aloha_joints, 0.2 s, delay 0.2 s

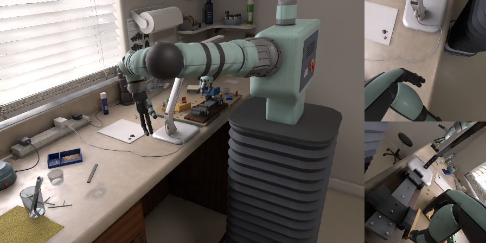R joints 24 44 -22 112 103 -91 -11, 400 -168 79, 4 5 -100, 20 98 5, 23, tips 13 15 104, 12 64 105, 5 37 62. L joints 68 91 -74 115 134 -114 46, 300 398 172, -71 41 -57, -49 29 82, 81, tips 13 10 103, 18 -89 104, 3 -90 105. Torso joints 349. Base. Camera -274 1112 612, 49 -76 -43, -85 -52 -4
[1.183, 1.582, -1.297, 2.000, 2.346, -1.984, 0.802, 1.00, 0.013, 0.010, 0.103, 0.018, -0.089, 0.104, 0.003, -0.090, 0.105, 0.416, 0.771, -0.376, 1.954, 1.790, -1.582, -0.196, 0.29, 0.013, 0.015, 0.104, 0.012, 0.064, 0.105, 0.005, 0.037, 0.062, 0.349, 0.000, 0.000, 0.000]

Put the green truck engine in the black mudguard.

[1.184, 1.582, -1.296, 1.998, 2.347, -1.985, 0.801, 1.00, 0.013, 0.010, 0.103, 0.018, -0.089, 0.104, 0.003, -0.090, 0.105, 0.496, 0.592, -0.367, 1.826, 1.266, -1.464, 0.272, 0.20, 0.013, 0.021, 0.104, 0.013, 0.057, 0.104, 0.005, 0.037, 0.061, 0.348, 0.000, 0.000, 0.000]
